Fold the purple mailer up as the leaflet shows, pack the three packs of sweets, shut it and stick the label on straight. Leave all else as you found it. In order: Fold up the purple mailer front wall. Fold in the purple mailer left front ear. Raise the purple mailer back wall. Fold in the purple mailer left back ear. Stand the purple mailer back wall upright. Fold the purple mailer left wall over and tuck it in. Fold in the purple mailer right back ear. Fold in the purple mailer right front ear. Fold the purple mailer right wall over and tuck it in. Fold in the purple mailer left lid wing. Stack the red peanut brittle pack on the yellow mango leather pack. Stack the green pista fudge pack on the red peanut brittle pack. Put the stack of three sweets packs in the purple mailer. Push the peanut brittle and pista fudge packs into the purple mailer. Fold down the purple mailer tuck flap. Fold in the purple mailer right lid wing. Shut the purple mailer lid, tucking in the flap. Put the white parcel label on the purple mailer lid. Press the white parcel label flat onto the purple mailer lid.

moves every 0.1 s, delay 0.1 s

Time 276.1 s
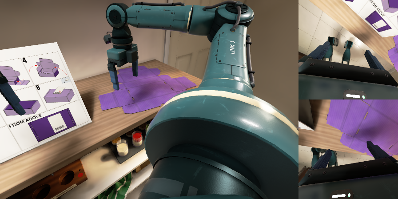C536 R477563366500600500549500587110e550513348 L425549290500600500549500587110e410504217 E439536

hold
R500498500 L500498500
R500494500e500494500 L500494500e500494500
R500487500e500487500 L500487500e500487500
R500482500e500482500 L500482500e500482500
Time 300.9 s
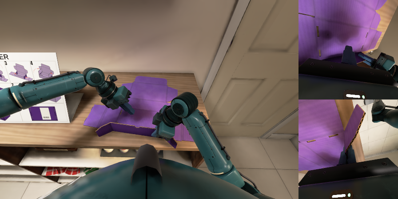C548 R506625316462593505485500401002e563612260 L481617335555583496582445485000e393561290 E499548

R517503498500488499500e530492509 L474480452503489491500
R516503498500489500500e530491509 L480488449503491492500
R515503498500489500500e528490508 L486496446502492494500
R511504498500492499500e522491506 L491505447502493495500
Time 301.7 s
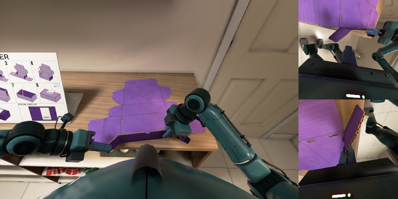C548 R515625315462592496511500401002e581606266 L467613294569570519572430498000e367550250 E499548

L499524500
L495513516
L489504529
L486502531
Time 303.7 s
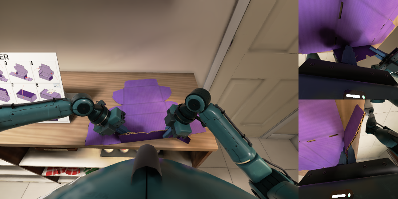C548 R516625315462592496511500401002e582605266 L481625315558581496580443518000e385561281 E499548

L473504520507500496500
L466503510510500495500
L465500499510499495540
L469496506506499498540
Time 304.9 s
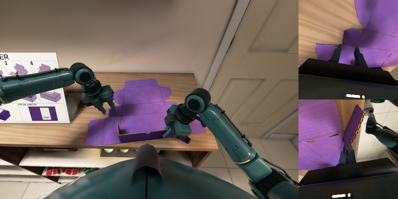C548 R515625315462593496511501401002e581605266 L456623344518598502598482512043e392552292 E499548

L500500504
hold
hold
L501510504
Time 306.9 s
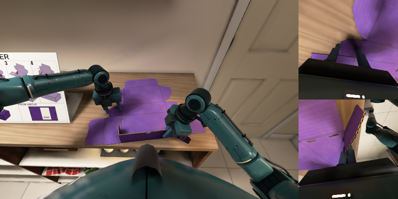C548 R516625315462593496511500401002e583605267 L458631349507600501599493513051e402555299 E499548

L507488500500500496500
L509483499500500493500
L513480499501500491500
L516480500501500489500
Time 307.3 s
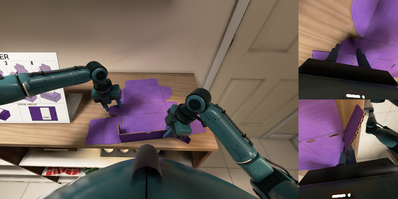C548 R516625316462592496511500401002e583605267 L459627350512599502598488513051e400554298 E499548

L520482501501500487500
L522486501501500486500
L524493501500500489500
L524501502500500493500
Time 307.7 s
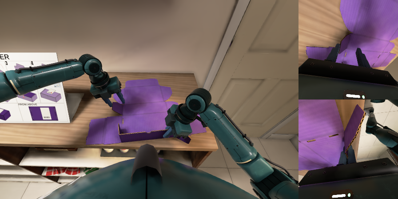C548 R516625316462592497511501401002e583605267 L465617351527596505595472513050e397553296 E499548

R499508500499499499500 L527508502499500500500
L529515503498500506500e528500518
L527523503498500505500
L520528503499500502500
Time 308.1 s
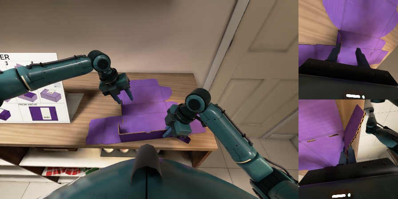C548 R515625316462592496511501401002e582605267 L478615352526596504596473513048e407552303 E499548

L516528503
L515521503
L508514502
L501503501
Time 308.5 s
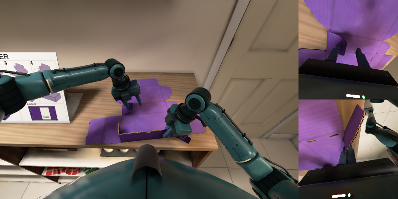C548 R516625316462592496511500401002e582605267 L484626353525597503596474513050e412557304 E499548

L493489500
L486480499
L480479498
L475486497498500502472
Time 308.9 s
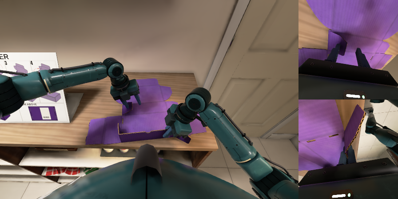C548 R516625316462592496511500401002e582605267 L481622352526597504596474513049e410555303 E499548

L471500499492501512500
L470512501487501520500e523492513
L480512501488501517500e525494513
L489506500492501509469
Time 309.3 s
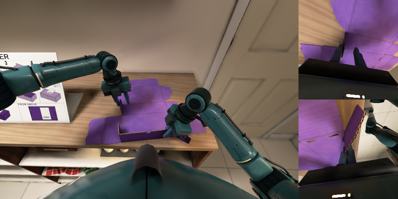C548 R516625316462592496511500401002e582605267 L469621351510599494599491514031e410552304 E499548

L496503499
L499502500
hold
hold
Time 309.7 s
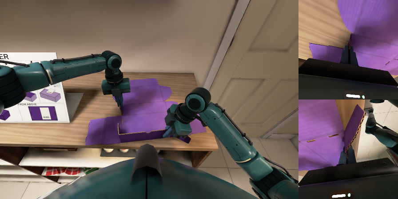C548 R516625316462592496511500401002e582605267 L467622351503599487599499513002e414551306 E499548

hold
R500500501500500500500
hold
hold
hold
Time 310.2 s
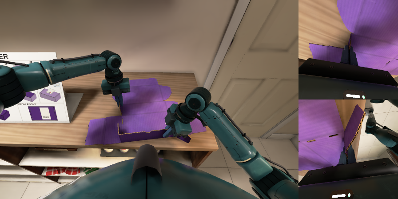C548 R516625316462592496511500401002e582605267 L467622351503599486599499513002e414551306 E499548

hold
R500500500
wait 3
R500500500500500500510
R500500500500500500509
hold
hold
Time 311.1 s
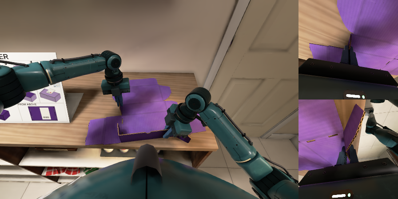C548 R516625316462592496511500401012e582605267 L467622351503599487599499513002e414551306 E499548

R500501500500500500508
hold
hold
hold
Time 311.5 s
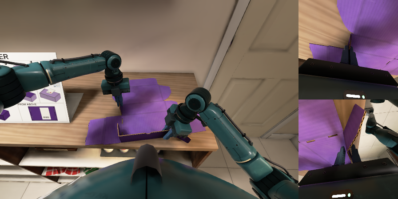C548 R516625316462592496511500401019e582605267 L467622351502599487599499513002e414551306 E499548

R500499501
R505490501e510492508 L499501499505500502500
R512480503500500501525e522484514 L499499496512500503500
R521472509500503505500e525484508 L499499493520500504500
R527467517500506511500e529484500 L499498491526500504500
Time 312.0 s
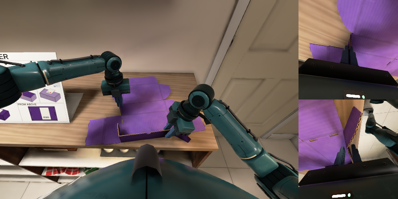C548 R518620316462592496511501401026e587601270 L467622350501600495599500513002e411550305 E499548

R534472526500510520500e535486487 L500500488531500505500
R538481533501513527500e530494474 L500501486534500506500
R538489539502514528500e514502475 L501503484534501506500
R535495544502514526500 L501506484533501505500
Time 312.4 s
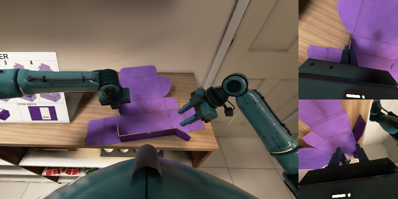C548 R535608329434575506494503400044e601596262 L467618346493588547599500514002e401548300 E499548

R525503547501511521500 L502508486528501504500
R517509547501508515500 L501509488522501504500
R510510538501505509500 L501510492514501503500
R505508526500503505500 L500510495508501503500
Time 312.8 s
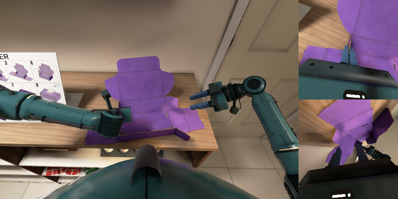C548 R545608346418554517480501402044e597598265 L468618341489563577599499514002e403556299 E499548

R502505514 L500509497503501502500
R500503505500501501500
hold
hold
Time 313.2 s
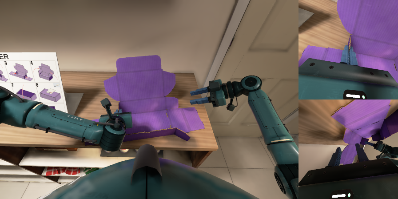C548 R546610353415550520477500403044e595598269 L468618340489554583599499514002e405559299 E499548

hold
hold
hold
R490504510496494505500
R479508519493487510500
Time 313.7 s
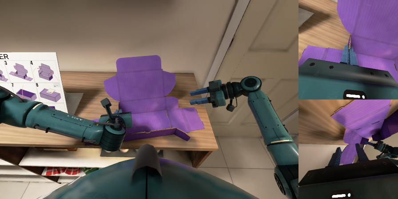C548 R545611355413547516480497402044e593597272 L468618340488554583599499514002e405559300 E499548

R470511520493485511500
R466512515494485510500
R464513507495487506500
R463514500497490503500
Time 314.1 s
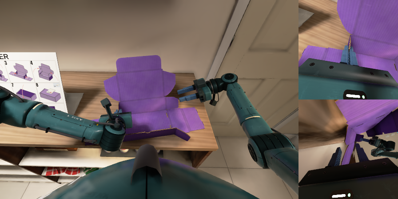C548 R530616360406534492504487401044e579590290 L468618340489554583599499514002e405559299 E499548

R467514495499493500500
R472512495500494499500
R480508497500496500500
R488505499500498500460
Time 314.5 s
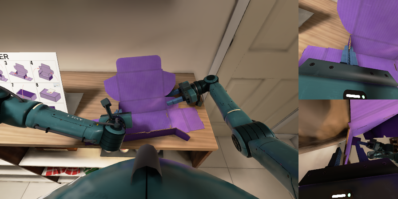C548 R519620358407534483513486402044e572589294 L468618340489554583599499514002e405559300 E499548

R495503500500499500460
R499502501500500500460
R500501501500500500467
hold
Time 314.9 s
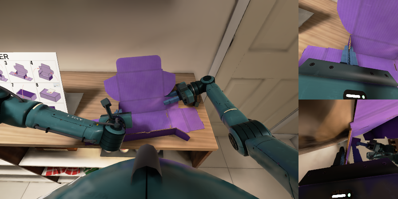C548 R516621358407533482514486402019e570588295 L468618340489554583599499514002e405559299 E499548

hold
hold
hold
hold
